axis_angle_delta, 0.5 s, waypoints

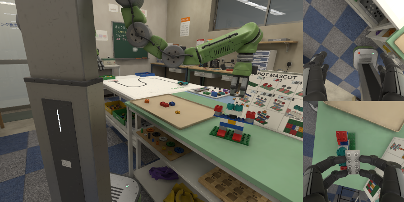R 135 -686 182, 1 0 -100, 94 -33 1, 26, tips 18 -22 130, 18 20 130, -18 20 130, -18 -21 130. L 397 229 242, 0 0 -100, 0 -100 0, 126, tips 18 74 147, 18 -74 147, -18 -74 147, -18 74 147. Base. Camera -630 -495 369, 92 25 -30, 27 -96 1

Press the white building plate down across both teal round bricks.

right position: -1.2 0.4 -0.2; rotation: 0.05 0.40 -0.92 0.8; gripper: 2.3; thumb: 0.0 0.1 -0.1; index: 0.0 -0.3 -0.1; middle: 0.0 -0.3 -0.1; ring: 0.0 0.5 -0.2
left position: 0.0 0.0 0.0; rotation: -0.81 -0.58 -0.02 0.1
base: 0.0 0.0 0.0
